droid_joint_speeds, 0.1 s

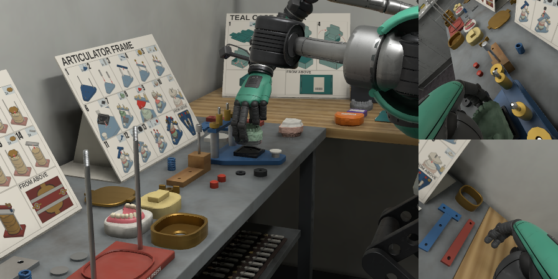R joints 130 88 -108 105 82 -67 19, 521 -430 174, 0 -2 -100, 100 -1 0, 68, tips 15 5 124, 24 88 126, 7 89 126, -10 40 65, -21 39 59. L joints 105 -13 -101 62 89 -114 161, 473 -87 65, 0 -6 -100, -3 -100 6, 60, tips 14 -8 124, 24 -84 125, 6 -81 125, -10 -43 56, -22 -42 51. Torso joints 197. Base. Camera -33 1378 479, 37 -89 -27, -93 -38 -1

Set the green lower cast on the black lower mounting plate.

[0.00, 0.00, 0.00, 0.00, 0.00, 0.00, 0.00, 0.29, 0.000, 0.000, 0.000, 0.000, 0.000, 0.000, 0.000, 0.000, 0.000, 0.000, 0.000, 0.000, 0.000, 0.000, 0.000, -0.06, -0.01, 0.00, -0.10, 0.02, 0.01, -0.01, 0.54, 0.000, 0.000, 0.000, 0.000, 0.000, 0.000, 0.000, 0.000, 0.000, 0.000, 0.000, 0.000, 0.000, 0.000, 0.000, 0.000, 0.000, 0.000, 0.00]
